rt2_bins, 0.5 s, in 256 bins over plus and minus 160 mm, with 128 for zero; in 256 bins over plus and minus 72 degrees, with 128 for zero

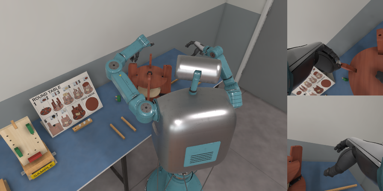R 619 -200 379, 43 51 -74, 88 -5 47, 81, tips 15 -2 124, 21 95 126, 4 94 125. L 632 200 351, 0 0 -100, -86 -50 0, 6, tips 15 -34 124, 22 -59 126, 4 -51 124. Base. Camera -607 409 1216, 70 -16 -70, -21 -98 2

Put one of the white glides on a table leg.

0 128 128 128 128 128 128 40 128 128 128 128 128 128 128 128 128 129 127 126 128 128 128 255 128 127 128 128 129 128 128 129 128 128 128 128
